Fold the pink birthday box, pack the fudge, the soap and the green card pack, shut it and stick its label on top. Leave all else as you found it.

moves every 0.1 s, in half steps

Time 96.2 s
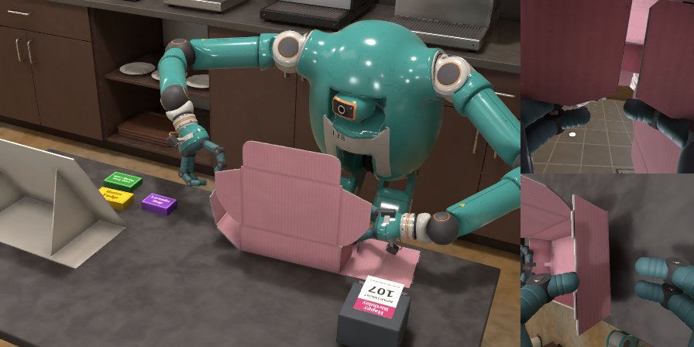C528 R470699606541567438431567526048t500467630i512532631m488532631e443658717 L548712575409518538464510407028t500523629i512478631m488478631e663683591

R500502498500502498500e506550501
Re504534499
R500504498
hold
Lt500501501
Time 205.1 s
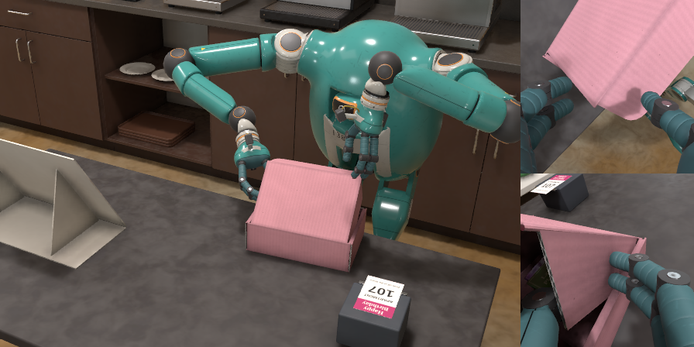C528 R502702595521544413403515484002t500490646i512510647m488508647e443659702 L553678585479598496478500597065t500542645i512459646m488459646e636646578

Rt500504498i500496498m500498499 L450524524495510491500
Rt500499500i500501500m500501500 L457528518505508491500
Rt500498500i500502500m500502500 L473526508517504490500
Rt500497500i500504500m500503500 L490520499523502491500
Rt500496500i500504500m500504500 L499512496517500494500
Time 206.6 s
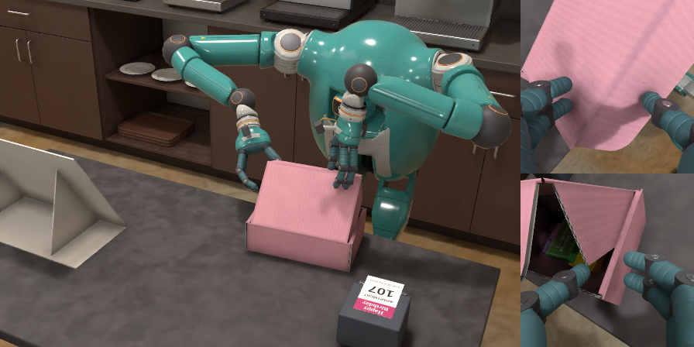C528 R502702610522562425405532498032t500475646i512524647m488524647e442652709 L546686588485599500483497598067t500542645i512459646m488458647e626649577

R452492528530536472500t500496500i500504500m500504500 L500502500
R445494507529532478500
R440496484528522484500t500497500
R433502457527510492500 Lm500503500
R433504440527502498500
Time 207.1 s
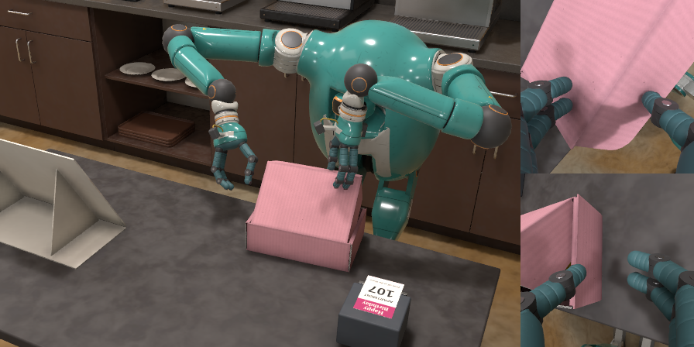C528 R485701607518577439414543528039t500471646i512527647m488527647e443645710 L546686588485599500483497598067t500543646i512459646m488458647e626649577

R445504444522498499500 Lm500503499
R458502456516498498500
R477500477510498499500 Lt500499499
R493500493
hold
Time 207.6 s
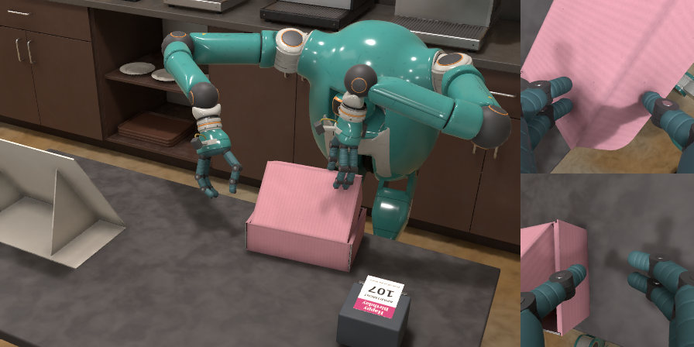C528 R478702599520583448414540531040t500471646i512527647m488527647e443647700 L546686588485599501483497598066t500542645i512459646m488458646e626649577

R500500500 Lm500503500
R501502496
R502508474506498503500
R503514448514496504500 Lm500504500
R507520420522496505500e529514393
R509524404525494507500
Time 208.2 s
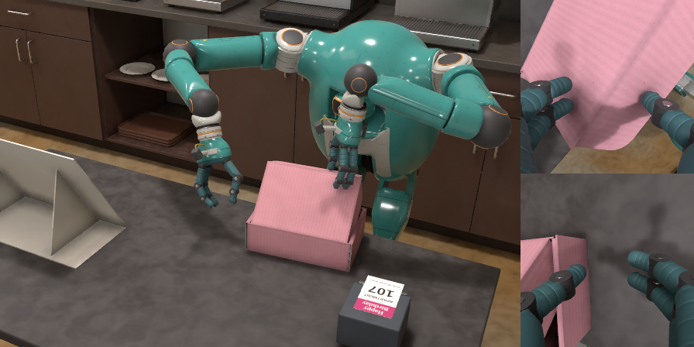C528 R479705589520588456412536532040t500471646i512527647m488527647e447649686 L546686588485599500482497598066t500542645i512459646m488459647e626649577

R509526402527492510500 L500500500500500500500
R513526407527494510500 L500502500498500500500
R533528422525496509500 L500508500489500505500
R557530439523496509500 L500516498479500509500
R576530458521496511500 L499524494472498510500t500500501m500502500
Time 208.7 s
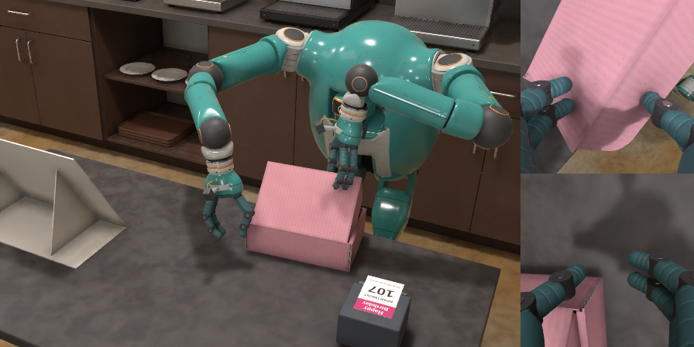C528 R486713567515597481408521534040t500471646i512527647m488527647e468653652 L546687588482598492483505598065t500542645i512459646m488461646e627650577

R587528467517498510500 L497530490473498508500m500501500
R579522483511498506500 L495534491477500509500m500499500
R563514494506500503500 L497538494481500507500m500498500
R536506499 L500538502477500507500
R514502500 L505538509473500508500m500498500
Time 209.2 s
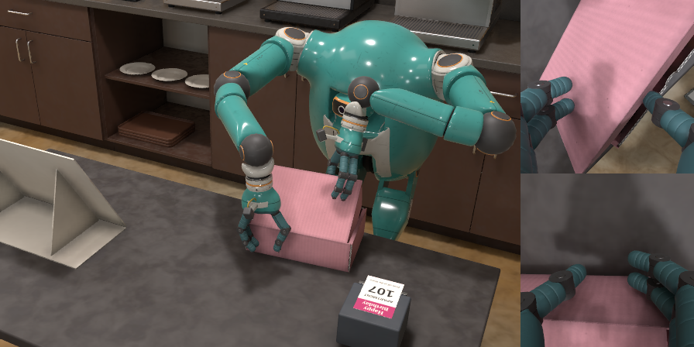C528 R505717563511599490407513534040t500471646i512527647m488527647e483654641 L545696587475592471482525595067t500543646i512459646m488460646e629653577

L506538515477498509500t500498500
L506536517485498506500
L506530515502500498500
L507524511521500493500m500501500
L505518507534498488500t500495499i500503500m500505500
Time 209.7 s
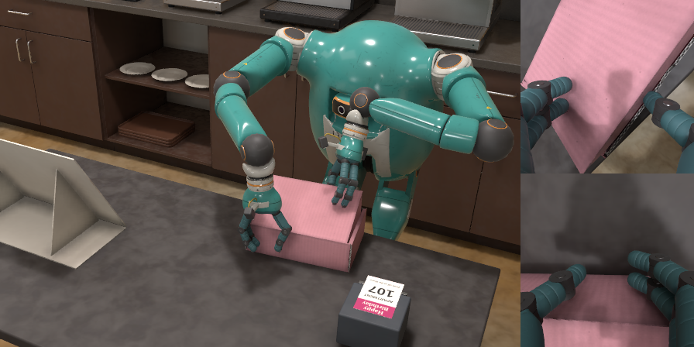C528 R505717563511599490407514534040t500471646i512527647m488527647e483654641 L546703591473590467482529594070t500543646i512459646m488454646e629658577

L504514503542498486500t500494499i500505500m500508500
L502516502547498484500t500494499
L500518500547498484500t500494500i500506500m500510500
L500518498540500487500t500498500i500501500m500508500
L498516498530500490500t500506500i500495500m500501500
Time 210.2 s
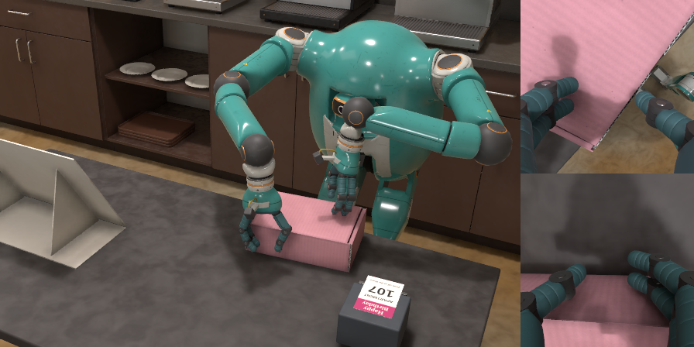C528 R505718563511599490407514534040t500471646i512527647m488527647e483654641 L547707592486599503482494598056t500535645i512465646m488461646e628660578

L500512500517500494500
Lm500498501
hold
hold
R489484490 L508480503t500496500i500503500m500503501
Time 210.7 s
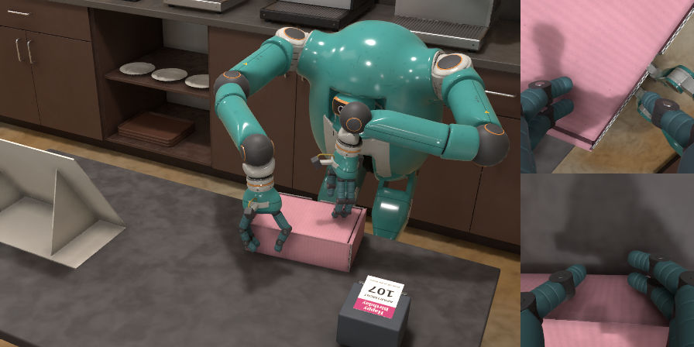C528 R505717563511599490407514534040t500471646i512527647m488527647e483654641 L547707592489599510482488598066t500542645i512460646m488459646e627661578

R476464485t500496500i500504500m500504500 L513450506t500495500i500505500m500505501
R471434490t500493500i500507500m500507500 L515430506t500495500
R472418498t500494500 L515436506t500492500i500508500m500508500
R475416505 L512460487496504499500t500498500i500502500m500502500
R479428505t500499500 L511486467490508499500t500491499i500507499m500507499
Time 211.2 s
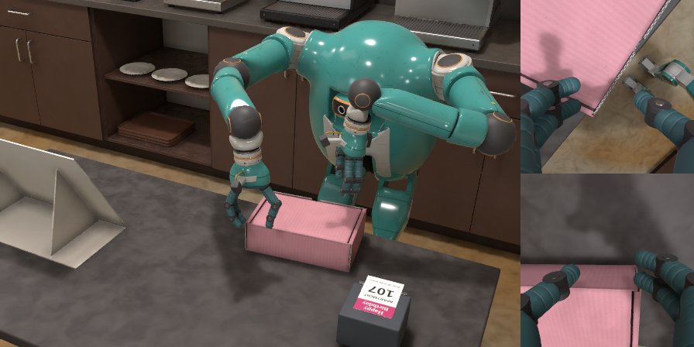C528 R498698562511599490407514534052t500465646i512534647m488534647e483646641 L551693591489599508484490598051t500534645i512467646m488467647e629654577

R490458503 L512496441480512499500t500496500i500505500m500505500
R496486501 L517498420474516500500t500496500m500505500
L521498406470520500500t500497501i500504501m500504501
L523498402466520499500t500493499i500505499m500505499
L524496400464520501500t500498501i500502500m500502500
